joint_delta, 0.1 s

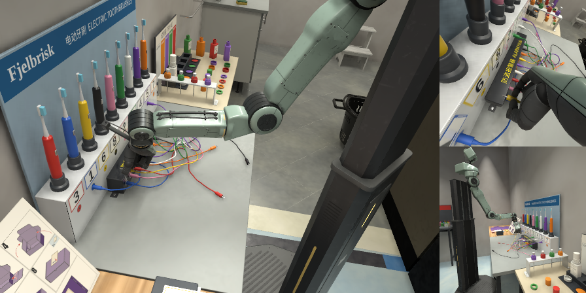R joints -60 21 70 -23 -88 122, 433 456 97, 4 39 -92, 55 -77 -31, 0, tips 22 46 128, 25 71 130, 8 54 76, -13 52 68. Torso joints 825. Base. Camera -314 815 844, 55 -58 -60, -66 -75 11

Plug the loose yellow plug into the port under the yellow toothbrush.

R498505487498506516501t502508496i501492496m500499501r500499500 B500500500
